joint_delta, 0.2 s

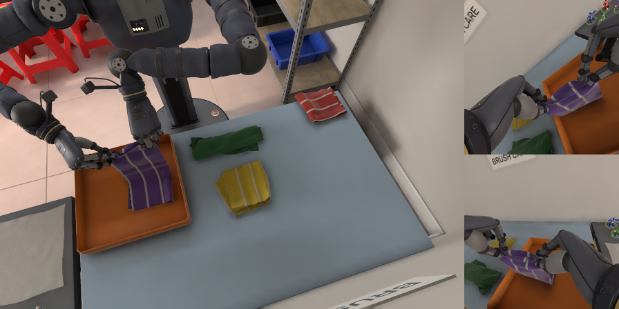R joints 24 81 -39 127 71 -22 60, 469 -204 178, 8 73 -68, 99 -2 10, 0, tips 15 39 126, 25 49 125, 7 51 127, -10 43 56, -22 42 51. L joints 85 4 -87 108 43 -102 97, 468 -90 185, 10 2 -99, -99 1 -10, 0, tips 15 -38 126, 26 -49 125, 6 -51 126, -10 -43 56, -22 -42 51. Torso joints 660. Base. Camera 900 44 847, -44 11 -89, 30 95 -3

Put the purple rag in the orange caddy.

R479522494516483515523500t502520493i496491496m499491494r500500500l500500500 L499498489512520495524500t502479492i496509497m500508496r500500500l500500500 T499 B500500500
